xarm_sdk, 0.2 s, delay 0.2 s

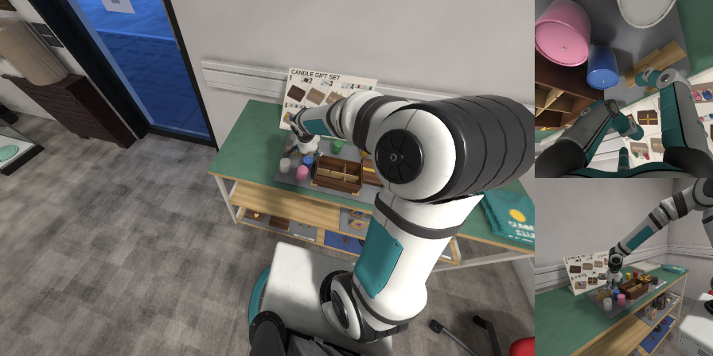R 590 182 102, 42 -16 -89, 90 -6 43, 158, tips 0 28 106, 37 -12 147, 68 94 130, -69 95 129, -37 -12 147. Base. Camera 10 207 697, 54 15 -83, 27 -96 0
arm.set_servo_cartesian([590.4, 182.0, 102.5, 154.3, 6.8, 83.3])
arm.set_gripper_position(849)
arm.move_thumb(0.0, 28.0, 106.3)
arm.move_index(36.7, -11.9, 146.8)
arm.move_middle(67.9, 93.6, 130.3)
arm.move_ring(-69.2, 94.8, 129.4)
arm.move_little(-37.1, -12.1, 147.2)
base.move(0.0, 0.0, 0.0)

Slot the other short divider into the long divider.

arm.set_servo_cartesian([605.0, 192.1, 102.5, 159.8, 9.9, 113.1])
arm.set_gripper_position(850)
arm.move_thumb(0.0, 28.1, 105.8)
arm.move_index(36.8, -12.0, 146.8)
arm.move_middle(68.5, 94.1, 129.5)
arm.move_ring(-69.0, 94.8, 129.4)
arm.move_little(-36.9, -12.1, 147.1)
